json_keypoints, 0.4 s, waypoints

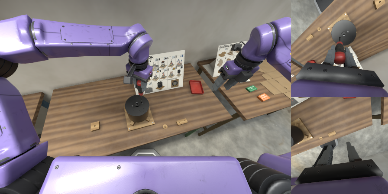R 405 -339 362, -1 0 -100, 7 -100 0, 46. L 419 24 342, -1 -1 -100, 52 85 -1, 29. Base. Head 0 57. Camera 119 0 719, 54 0 -84, 0 -100 0
{"right": {"points": [406.0, -339.1, 481.8, 402.9, -306.7, 361.8, 407.5, -372.0, 361.9]}, "left": {"points": [420.1, 24.8, 461.5, 432.0, 44.8, 341.3, 406.4, 3.2, 341.8]}, "base": [0.0, 0.0, 0.000], "head": [0.002, 1.001]}

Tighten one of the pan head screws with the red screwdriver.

{"right": {"points": [407.0, -339.2, 481.6, 403.8, -306.7, 361.6, 408.3, -372.1, 361.7]}, "left": {"points": [422.3, 25.1, 470.4, 418.3, 33.4, 350.4, 422.8, 13.9, 350.6]}, "base": [-0.4, 0.0, 0.000], "head": [0.002, 0.999]}
